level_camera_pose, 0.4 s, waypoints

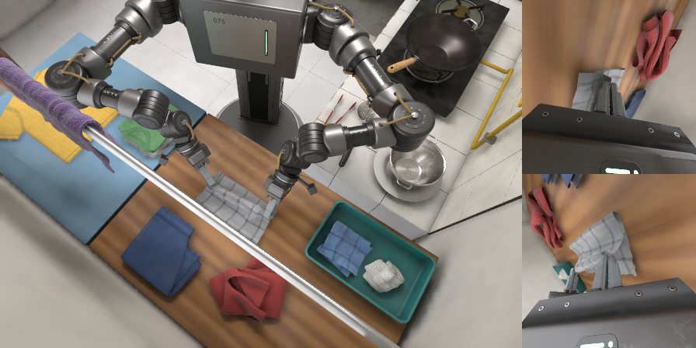R -168 919 353, 40 74 -53, -45 67 59, 2. L 13 921 247, -37 71 -60, -37 -71 -60, 2. Base. Camera 1751, -1 93 38, 100 1 0
R458730338540574447455567559002 L503730312463571440463429440002 B500500500

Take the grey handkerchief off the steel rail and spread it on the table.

R461734343540575447455567559000 L507734317463571440463429440001
